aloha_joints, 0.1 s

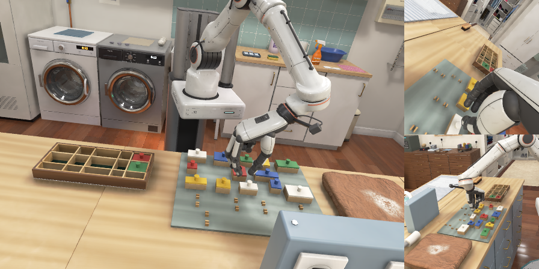R joints -14 36 91 -61 91 107, 625 11 94, 1 -1 -100, -24 -97 1, 17, tips 21 47 176, 33 86 178, 9 86 178, -14 57 94, -30 55 84. Torso joints 590. Base. Camera 1259 -342 579, -84 26 -48, 23 96 12
[-0.252, 0.621, 1.580, -1.061, 1.589, 1.860, 0.13, 0.021, 0.047, 0.176, 0.033, 0.086, 0.178, 0.009, 0.086, 0.178, -0.014, 0.057, 0.094, -0.030, 0.055, 0.084, 0.590, 0.000, 0.000, 0.000]

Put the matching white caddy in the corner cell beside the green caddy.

[-0.278, 0.662, 1.537, -1.046, 1.595, 1.866, 0.13, 0.021, 0.047, 0.176, 0.034, 0.086, 0.178, 0.009, 0.085, 0.178, -0.014, 0.057, 0.093, -0.030, 0.055, 0.084, 0.590, 0.000, 0.000, 0.000]
